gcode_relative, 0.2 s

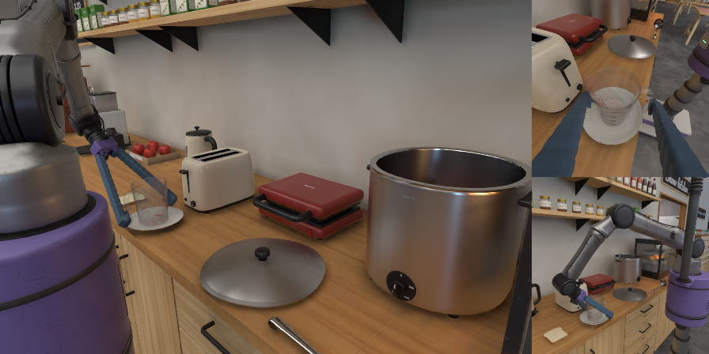R 430 486 56, 18 -69 -70, -97 -26 -1, 175. Camera -54 -692 568, 62 72 -32, 75 -66 -4

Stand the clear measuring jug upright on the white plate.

G91 G1 X0.0 Y-0.6 Z-0.3 A0.0 B0.0 C0.0 S190.0
